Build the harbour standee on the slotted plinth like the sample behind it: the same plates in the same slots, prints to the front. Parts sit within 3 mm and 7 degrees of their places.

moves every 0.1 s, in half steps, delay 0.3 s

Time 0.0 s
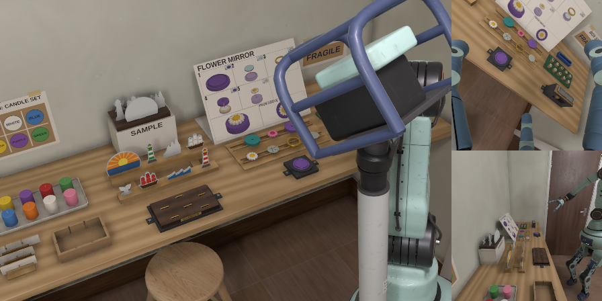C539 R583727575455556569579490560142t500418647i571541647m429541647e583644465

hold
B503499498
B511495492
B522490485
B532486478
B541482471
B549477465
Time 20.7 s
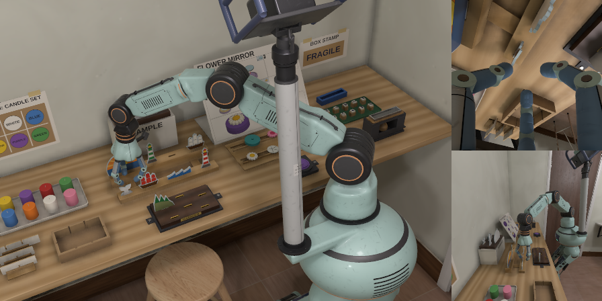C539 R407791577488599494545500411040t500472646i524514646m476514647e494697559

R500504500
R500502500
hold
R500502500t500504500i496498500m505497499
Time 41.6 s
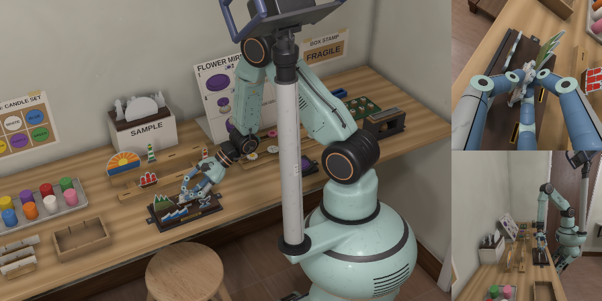C539 R456800563426557464455498589000t500490646i505504645m496504645e519679579

hold
hold
Rt500522486i474484477m526484477
R500500500t500508496i490494494m510494494
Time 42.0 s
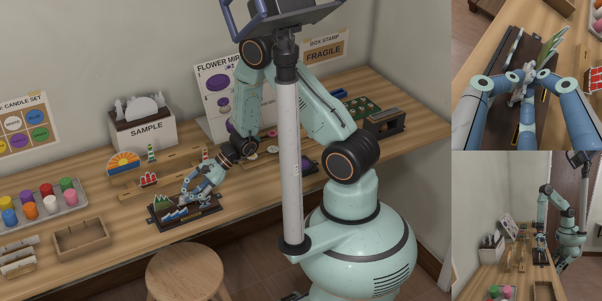C539 R456802564426556464455497589000t500490646i505504645m496504645e518681580

Rt500499500i501500500m499500500
R498500501t500497500i502501500m498501500
R498498501t500496500i504502500m496502500
R498494501t500483499i515508500m484508500
R500480500t500481500i515508501m484508501
R500460500t500489500m487507501
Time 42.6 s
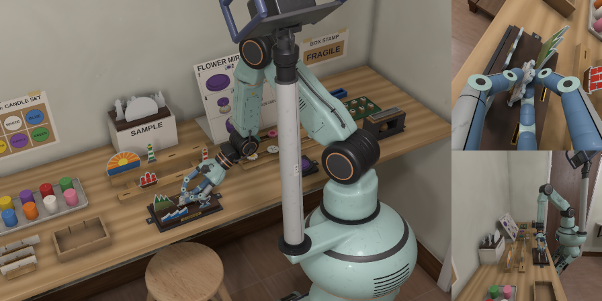C539 R456801564426556464455498589005t500487646i508506646m493505646e518681580

R502434504t500498500i506503500m493504500
R505418511t500502500i503501500
R513422538
R519438566m499500500
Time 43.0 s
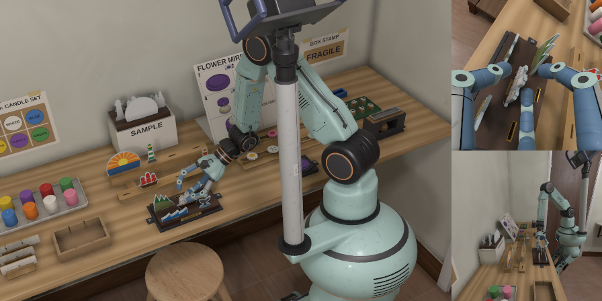C539 R456795564426557464455498589038t500470646i522513647m478513647e521677578

R522460587497500499500
R525476592
R526486596
R527492598
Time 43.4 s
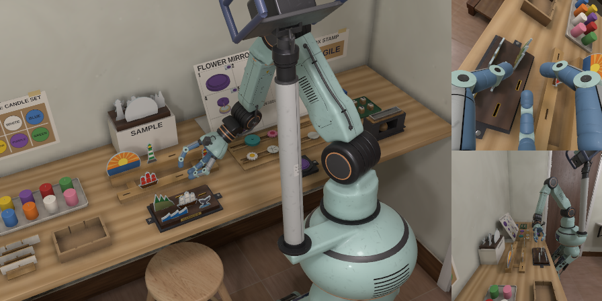C539 R459780574426557464455498589039t500472646i524514646m476514646e533665574

R525500598
R525510597499502498500
R521518585
R518524569
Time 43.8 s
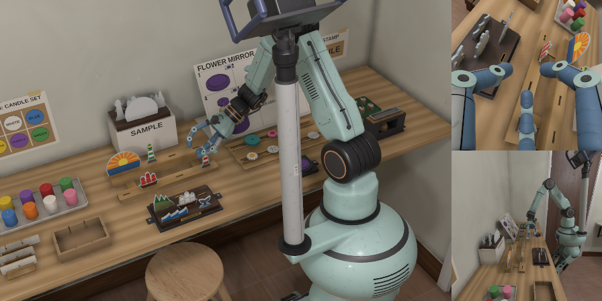C539 R465777595426557463455499589039t500472646i524514646m476514646e539666581

R512524541
R506518517500500500500
R500510504
hold
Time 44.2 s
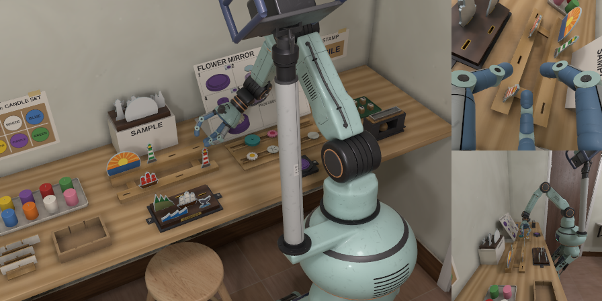C539 R470781612427557464455500589039t500472646i524514646m476514646e541673590

hold
hold
R500518500t500504500i496498500m503498500
R500538500
R498558501t500504500i496498500m504498500
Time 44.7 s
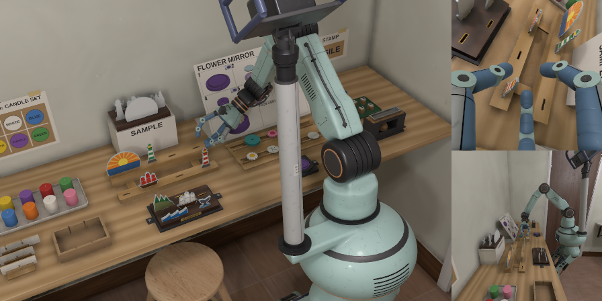C539 R470783613427557463455500589039t500472646i524514646m476514646e540676592

R498570501t500504500i496498500m504498500
R500564500t500504500i496498500
R502546499t500504500i496498500m504498500
R500528500t500504500i496497500m504498500
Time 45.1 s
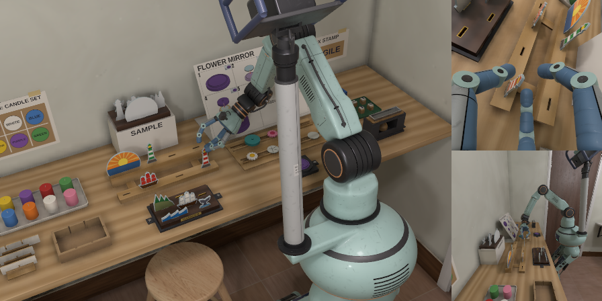C539 R470790613427557463455500589032t500476646i520512646m479512646e539681596

R500516500t500504500i496497500
Rt500504500i496497500m504498500
Rt500504500i496498500m504498500
R500500500t500504500i495498500m504498500
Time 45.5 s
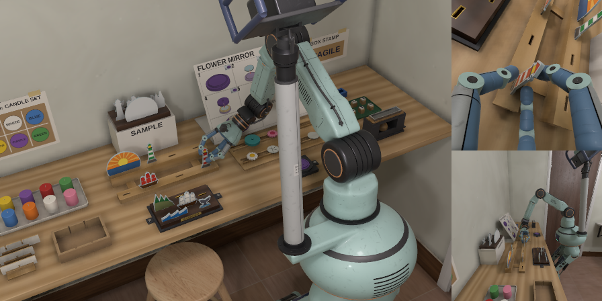C539 R470801613427557463455500589022t500481646i516509647m483510646e536688600

Rt500504500i495498500m504498500
Rt500504500i495497500m504498500
R500498500t500504500i495497499m504497500
R500480500t500499500i500499499m504497500
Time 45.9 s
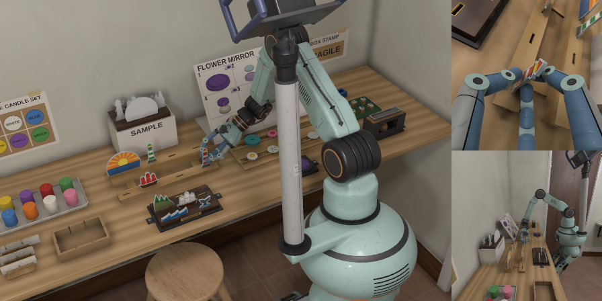C539 R470802613427557463455500589012t500486646i511507647m487508646e536689601

R499460494m504497500
R499446470m505497500
R499442441t500506497i494496496m506496496
R497456418500502500500t500518490i479488486m519489485
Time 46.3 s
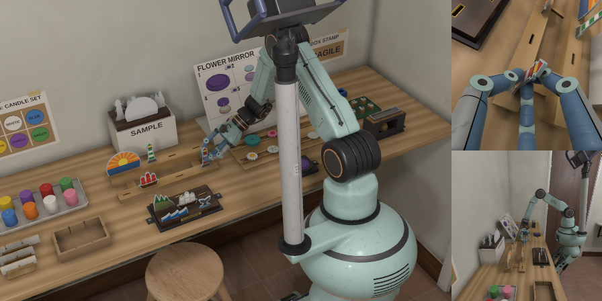C539 R470800613427557463455500589005t500488647i508505647m491506647e536688600

R496478405t500528482i468482472m529482471
R497498398t500529480i467481468m533481467
R497512402m532481467
R497526418
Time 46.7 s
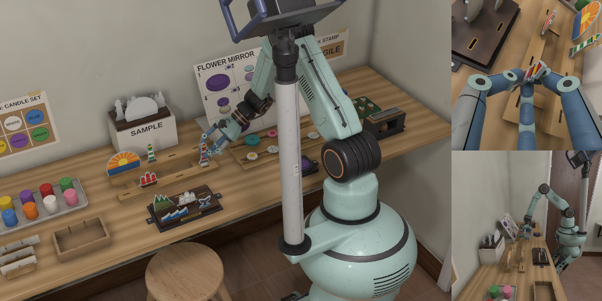C539 R469789602426557464456499590001t500488646i506504645m495504646e538676591

R497536435
R498534461
R500522487
R501512497
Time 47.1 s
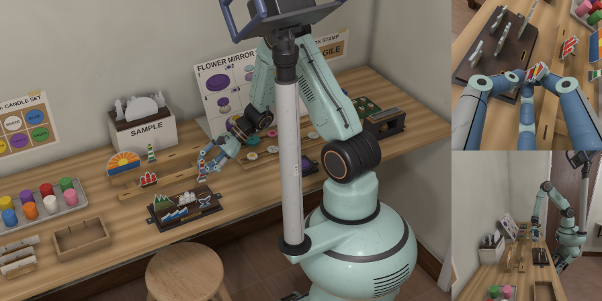C539 R469791582426557465457499590000t500490645i505504645m495503645e533672585

hold
hold
hold
R498502501506500495500
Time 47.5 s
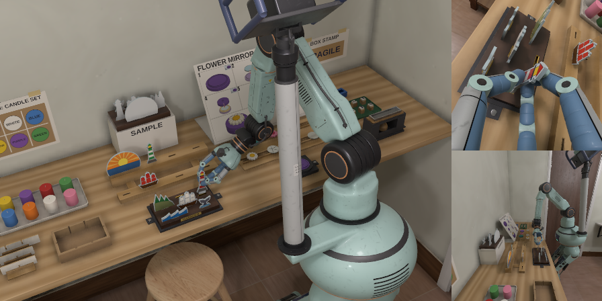C539 R468797577426557464456500590000t500490645i505504645m495503645e530676586

R496504502511500491500
R496508502
R498512501
R498514501
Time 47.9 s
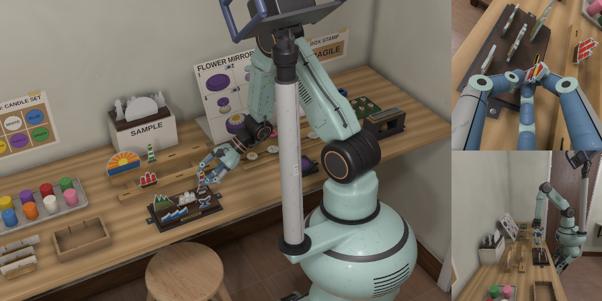C539 R468797577427560466456498590000t500490645i505504645m495503645e530675585

R498514501
R500514500
R500514500
hold
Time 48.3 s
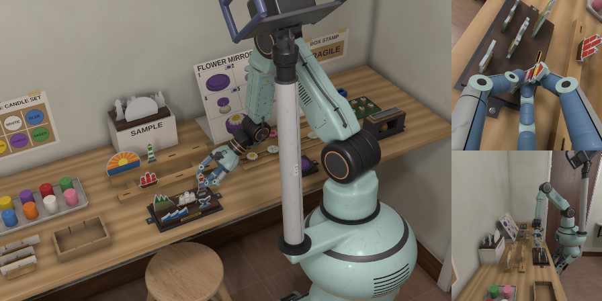C539 R467800577428562467456497590000t500490645i505504645m495503645e528676585

Rt500527481
hold
hold
Rt500515492i482489487m518489486
Rt500501500i499500500m501500500
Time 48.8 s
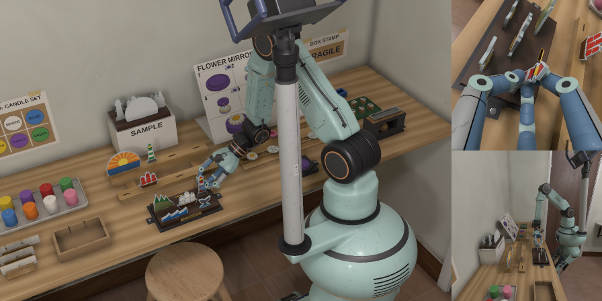C539 R468802577428562467456497590000t500490645i505504645m495504645e527678586

R498500501t500498500i502501500m498501500
R499500503t500496500i503502500m497502500
Rt500489500i510505500m489505500
R498494501t500481500i515508501m484508500
R500476500t500487500i514507501
R500456500t500495501m491505501
R502430499
